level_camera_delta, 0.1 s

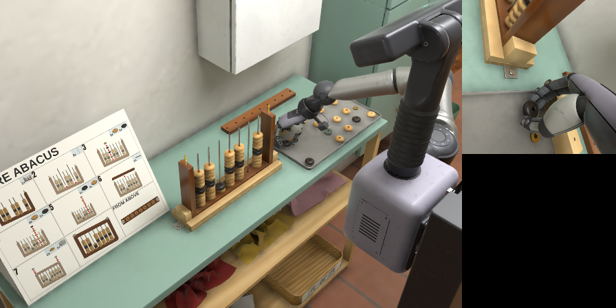R 167 1061 1252, 0 100 0, -99 0 10, 22, tips 13 22 104, 20 56 105, 5 57 105, -8 34 52. Base. Camera 1086, 0 66 75, 100 0 0

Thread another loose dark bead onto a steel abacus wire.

R496465500500502500485t500503499i499496499m500499499r500501498 B500500500
